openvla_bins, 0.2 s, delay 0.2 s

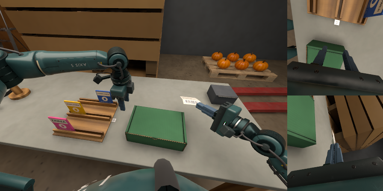R 234 44 462, -55 -43 72, 3 -87 -49, 0. L -85 35 498, -1 73 68, 19 -67 72, 46. Base. Head 9 41. Camera 490, 0 -75 -66

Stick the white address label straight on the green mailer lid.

93 139 116 128 129 130 1 128 128 128 128 128 128 108 128 128 128 128 128
